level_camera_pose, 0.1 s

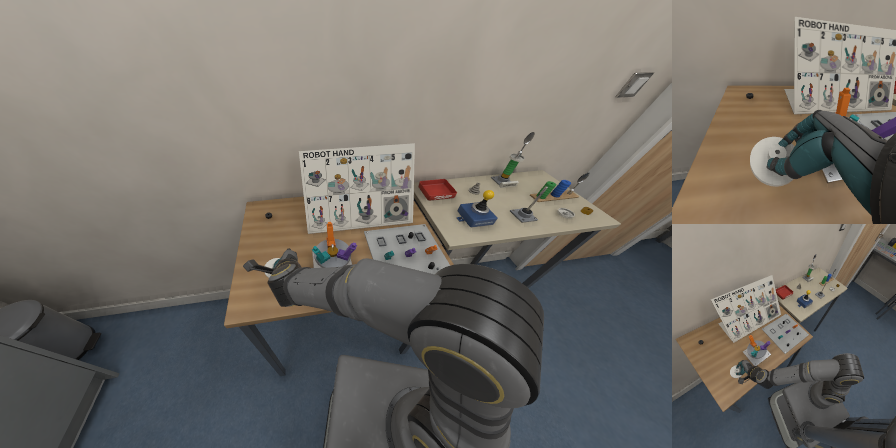R -166 533 353, -58 79 20, 39 6 92, 8, tips 13 26 105, 12 58 106, 5 37 55. Base. Head 9 46. Camera 636, 0 72 70, 100 0 0
R459633338442579520539506592008t500500500i500500500m500500500 B500500500 E500500

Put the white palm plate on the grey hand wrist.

R459623344431572507517506598000t502510497i502490497m500501499
